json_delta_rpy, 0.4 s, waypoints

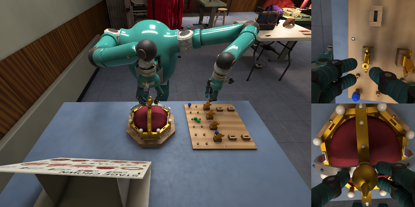R 531 70 988, 0 1 -100, 9 -100 0, 33, tips 0 -26 145, 12 25 147, -12 24 146. L 381 378 904, -11 -1 -99, 99 10 -11, 15, tips 0 16 145, 12 -16 146, -12 -16 146. Base. Camera 988 157 1421, -71 -10 -70, -12 99 -2

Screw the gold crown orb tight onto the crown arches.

{"right": {"position": {"x": -1.1, "y": -0.5, "z": 1.8}, "rotation": {"roll": -0.2, "pitch": 0.0, "yaw": 46.5}, "thumb": {"thumb_x": 0.0, "thumb_y": 0.7, "thumb_z": -0.1}, "index": {"index_x": 0.0, "index_y": 0.1, "index_z": -0.1}, "middle": {"middle_x": 0.0, "middle_y": 0.1, "middle_z": -0.1}}, "left": {"position": {"x": -0.1, "y": -0.1, "z": -0.4}, "rotation": {"roll": 0.0, "pitch": -0.3, "yaw": 0.1}, "thumb": {"thumb_x": 0.0, "thumb_y": 0.6, "thumb_z": -0.5}, "index": {"index_x": 0.0, "index_y": 0.0, "index_z": -0.1}, "middle": {"middle_x": 0.0, "middle_y": -0.6, "middle_z": 0.0}}, "base": {"forward": 0.0, "left": -0.5, "turn_left": 0.0}}
